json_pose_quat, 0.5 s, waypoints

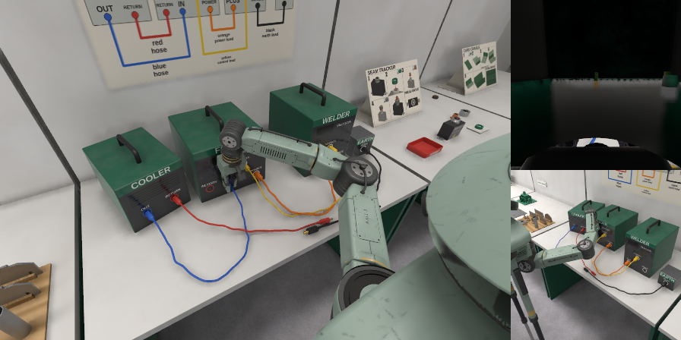R 816 7 924, 22 1 -97, 2 -100 0, 17. Base. Camera 170 253 1552, 68 -37 -63, -48 -88 0
{"arm": {"position": [0.816, 0.007, 0.924], "rotation": [0.002, -0.994, -0.009, -0.113], "gripper": 0.017}, "base": [0.000, 0.000, 0.000]}

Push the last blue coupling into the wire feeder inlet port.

{"arm": {"position": [0.814, 0.008, 0.924], "rotation": [0.003, -0.993, -0.006, -0.115], "gripper": 0.036}, "base": [0.000, -0.001, 0.000]}
